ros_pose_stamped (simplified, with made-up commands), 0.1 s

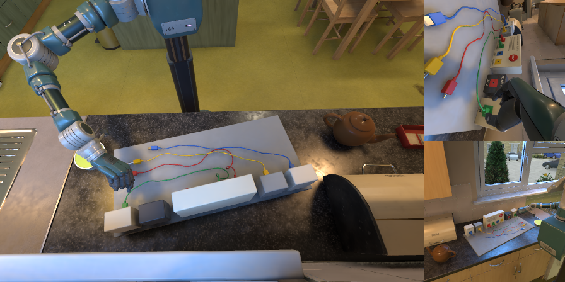R 640 -305 102, 61 -20 -77, 33 94 2, 18, tips 15 24 124, 15 70 125, 7 44 74, -10 40 66, -21 39 59. Base. Camera 875 -23 769, -45 8 -89, 23 97 -3
pose: {position: {x: 0.6396, y: -0.3046, z: 0.1017}, orientation: {x: 0.159, y: 0.926, z: -0.048, w: 0.338}}
gripper: {position: 0.0176}
thumb: {thumb_x: 0.0155, thumb_y: 0.0242, thumb_z: 0.1243}
index: {index_x: 0.0149, index_y: 0.0698, index_z: 0.1253}
middle: {middle_x: 0.0067, middle_y: 0.0439, middle_z: 0.0741}
ring: {ring_x: -0.0099, ring_y: 0.0404, ring_z: 0.0658}
little: {little_x: -0.0212, little_y: 0.0389, little_z: 0.0592}
base: {forward: 0.0000, left: 0.0000, turn_left: 0.000}

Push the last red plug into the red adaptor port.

pose: {position: {x: 0.6271, y: -0.2969, z: 0.1058}, orientation: {x: 0.216, y: 0.917, z: -0.068, w: 0.330}}
gripper: {position: 0.0175}
thumb: {thumb_x: 0.0154, thumb_y: 0.0244, thumb_z: 0.1243}
index: {index_x: 0.0149, index_y: 0.0696, index_z: 0.1254}
middle: {middle_x: 0.0066, middle_y: 0.0440, middle_z: 0.0744}
ring: {ring_x: -0.0099, ring_y: 0.0404, ring_z: 0.0660}
little: {little_x: -0.0211, little_y: 0.0395, little_z: 0.0585}
base: {forward: 0.0001, left: 0.0001, turn_left: 0.000}
